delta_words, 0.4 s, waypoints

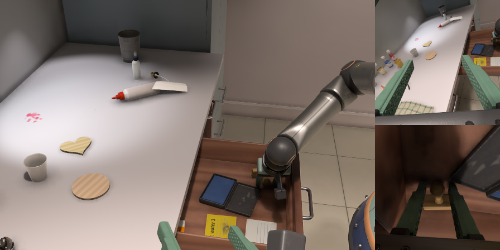R 222 798 908, 2 87 50, -100 0 4, 36. L 16 389 349, -27 26 93, 94 29 19, 80. Camera 815, 0 55 83, 100 0 0

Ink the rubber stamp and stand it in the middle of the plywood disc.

R right 0 tipaway 0 close 36
